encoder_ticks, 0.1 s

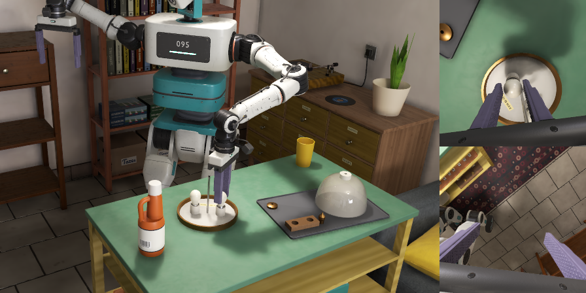R joints 30 112 -4 117 -60 104 -155, 279 -424 375, 0 0 -100, 0 -100 0, 128. L joints 85 40 -102 81 89 -74 -62, 528 253 74, 0 0 -100, 97 -22 0, 41. Torso joints 335. Base. Camera 1951 534 914, -89 -19 -42, -23 97 5
2389,3320,2006,3384,1370,3235,282,128,3017,2508,882,2968,3060,1206,1342,41,335,0,0,2048

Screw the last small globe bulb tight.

2390,3319,2003,3385,1369,3234,282,128,3014,2509,885,2968,3057,1206,1644,41,336,0,0,2048
